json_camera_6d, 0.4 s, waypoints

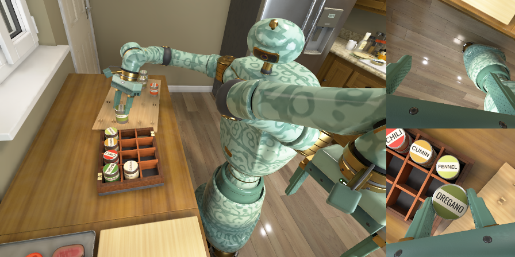R -284 -79 817, -32 89 32, -84 -42 34, 47. L 213 152 351, -12 77 63, -40 -62 68, 110. Base. Camera 649, 13 -77 -63
{"right": {"position": [-0.284, -0.079, 0.817], "rotation": [-0.444, 0.162, -0.881, -0.838, -0.422, 0.345], "gripper": 0.047}, "left": {"position": [0.213, 0.152, 0.351], "rotation": [-0.908, 0.169, -0.384, -0.401, -0.616, 0.677], "gripper": 0.110}, "base": [0.000, 0.000, 0.000]}

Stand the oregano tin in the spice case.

{"right": {"position": [-0.222, 0.031, 0.706], "rotation": [-0.388, 0.184, -0.903, -0.872, -0.390, 0.295], "gripper": 0.037}, "left": {"position": [0.213, 0.153, 0.351], "rotation": [-0.908, 0.169, -0.384, -0.401, -0.617, 0.677], "gripper": 0.110}, "base": [0.000, 0.000, 0.000]}
